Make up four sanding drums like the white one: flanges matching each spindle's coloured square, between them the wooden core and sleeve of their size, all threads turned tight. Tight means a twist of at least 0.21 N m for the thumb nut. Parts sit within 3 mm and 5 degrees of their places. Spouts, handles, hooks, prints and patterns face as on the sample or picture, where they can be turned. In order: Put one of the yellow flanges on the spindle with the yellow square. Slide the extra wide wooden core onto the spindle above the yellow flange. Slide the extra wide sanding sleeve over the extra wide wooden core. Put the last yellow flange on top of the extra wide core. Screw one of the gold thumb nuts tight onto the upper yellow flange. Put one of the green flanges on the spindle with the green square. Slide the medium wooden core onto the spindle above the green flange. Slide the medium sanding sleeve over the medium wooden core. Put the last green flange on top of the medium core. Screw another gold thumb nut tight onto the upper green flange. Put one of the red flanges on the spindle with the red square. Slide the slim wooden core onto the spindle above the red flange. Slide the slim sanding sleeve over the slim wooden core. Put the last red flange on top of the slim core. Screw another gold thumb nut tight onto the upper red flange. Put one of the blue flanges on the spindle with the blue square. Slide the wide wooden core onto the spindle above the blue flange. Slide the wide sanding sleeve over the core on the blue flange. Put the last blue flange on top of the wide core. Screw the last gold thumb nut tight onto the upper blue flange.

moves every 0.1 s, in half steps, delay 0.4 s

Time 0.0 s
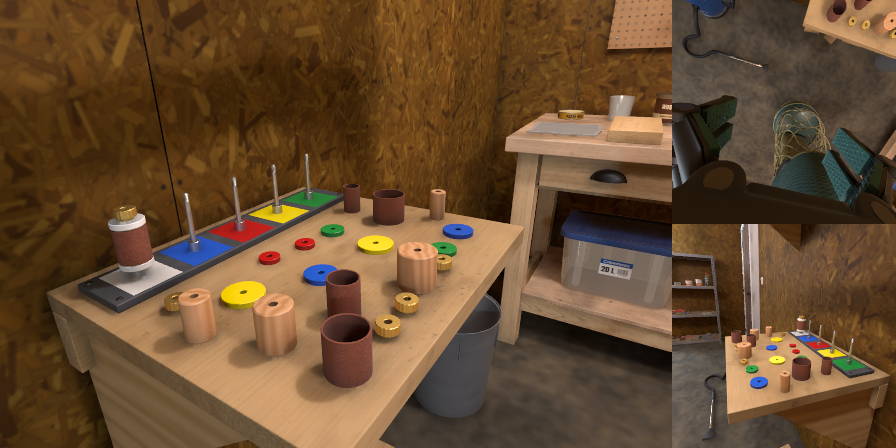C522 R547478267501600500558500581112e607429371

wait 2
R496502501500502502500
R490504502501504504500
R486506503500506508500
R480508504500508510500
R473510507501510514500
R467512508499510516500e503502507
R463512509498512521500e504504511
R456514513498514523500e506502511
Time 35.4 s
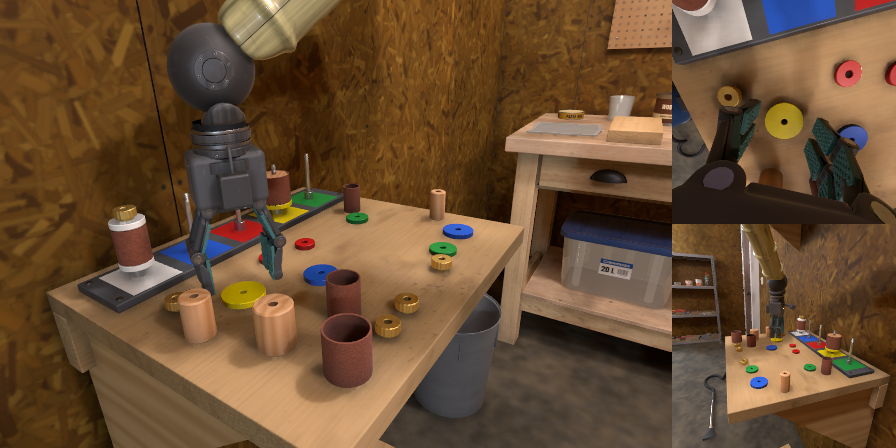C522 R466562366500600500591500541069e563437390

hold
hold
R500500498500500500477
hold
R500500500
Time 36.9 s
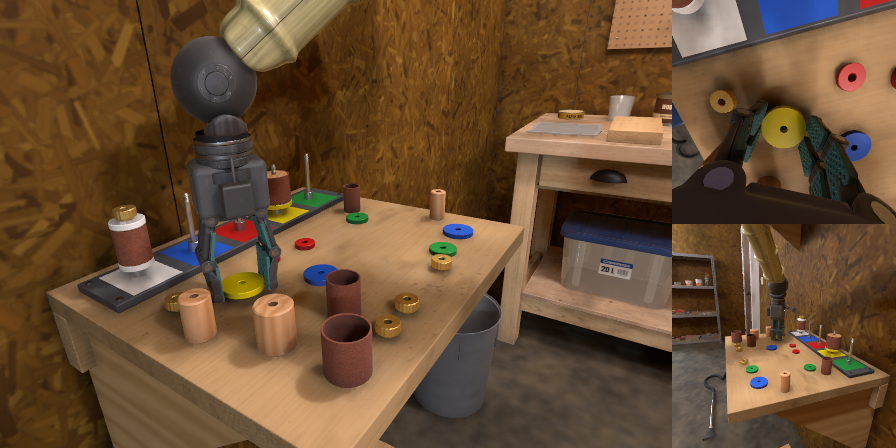C522 R466564368500600500591500541053e563438390

R502448585e536496536
R503454589e531500535
R504456591e529504533
R504460591
R504466595
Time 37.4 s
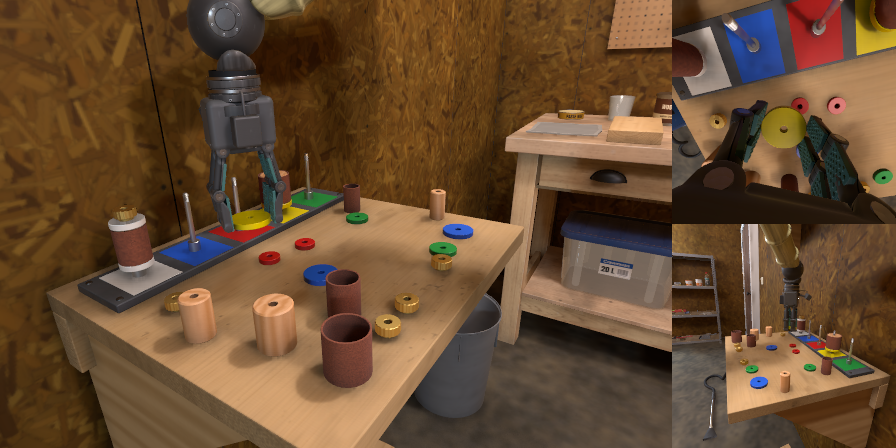C522 R467549387500600500591500541053e572435399

R504474595
R505484597e516522531
R506494591e510528531
R504504583e505528526
R503510558
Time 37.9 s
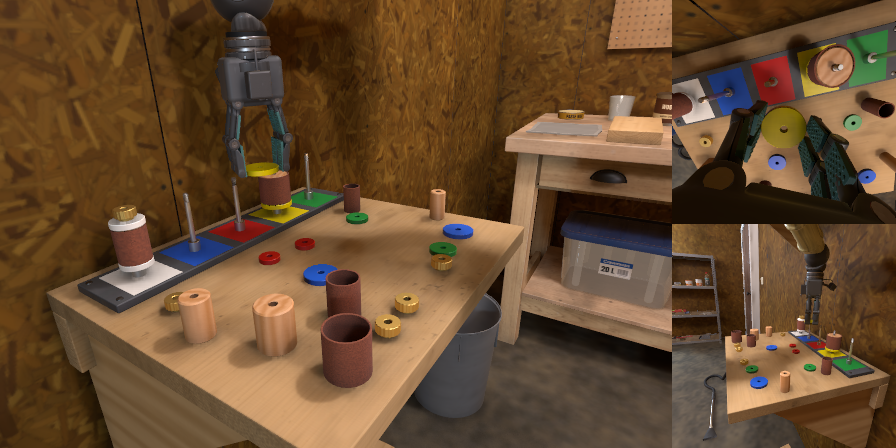C522 R468539412500600500591500541053e580436408

R501512535
R501506514
R500500502
hold
hold
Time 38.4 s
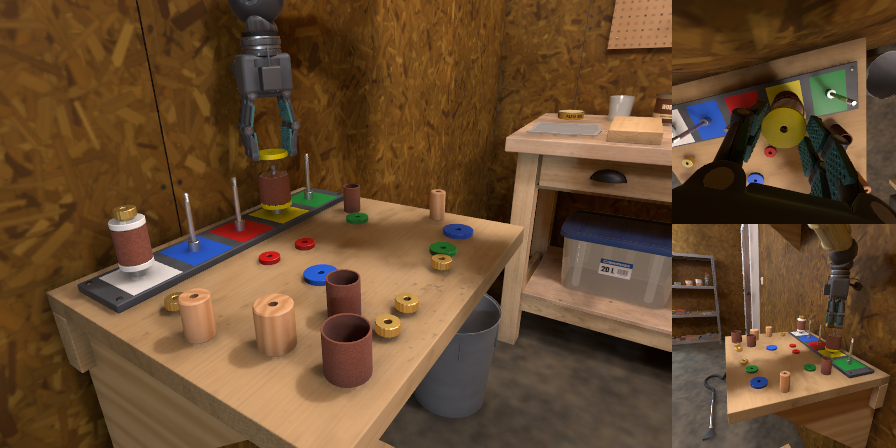C522 R469539433500600500591500541053e582443415

R500508498
R500518498
R500524498
R500522498
R502522498
R502522498
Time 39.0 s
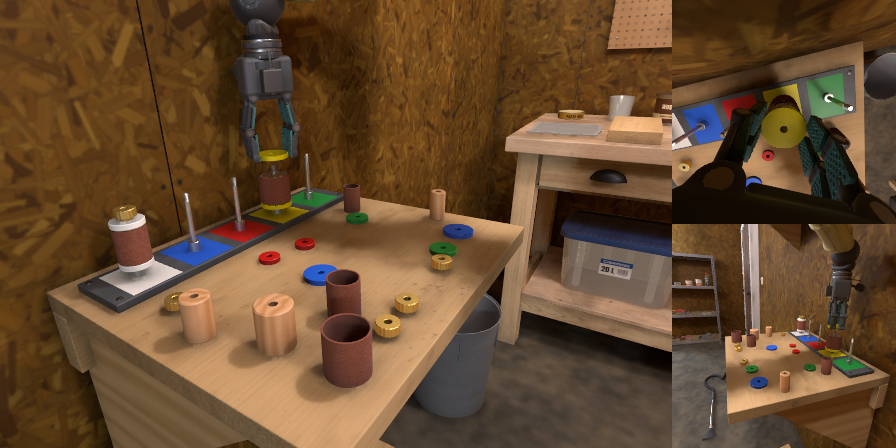C522 R469540435500600500591500541053e582444416

R500512498
hold
hold
hold
R500500500500500500512
